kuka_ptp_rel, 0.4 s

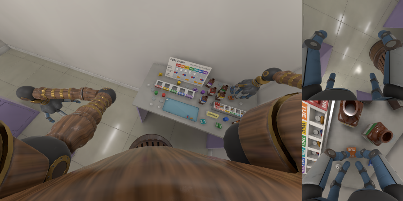R joints 88 92 -126 82 101 -51 38, 482 -777 63, 6 3 -100, 65 -76 2, 31, tips 0 -25 178, 26 0 178, 0 26 179, -25 0 179. L joints -7 48 87 105 -49 -102 42, 437 651 71, 0 0 -100, 69 -73 0, 195, tips 0 110 179, 110 0 179, 0 -110 179, -110 0 179. Torso joints 414. Camera 99 -7 838, 44 -3 -90, -8 -100 0

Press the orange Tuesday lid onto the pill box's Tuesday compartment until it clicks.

R: PTP_REL {A1 1.31, A2 -4.15, A3 -0.39, A4 -2.30, A5 -0.36, A6 4.22, A7 -3.30}
R: GRIP(28.3)
R: SET_thumb({thumb_x 0.0, thumb_y 1.8, thumb_z 0.0})
R: SET_index({index_x -1.4, index_y 0.5, index_z 0.0})
R: SET_middle({middle_x -0.3, middle_y -2.4, middle_z 0.4})
R: SET_ring({ring_x 1.5, ring_y 0.3, ring_z 0.0})
L: PTP_REL {A1 -0.03, A2 -0.24, A3 0.34, A4 -0.64, A5 0.33, A6 0.61, A7 0.34}
SET_torso({t1 5.6})
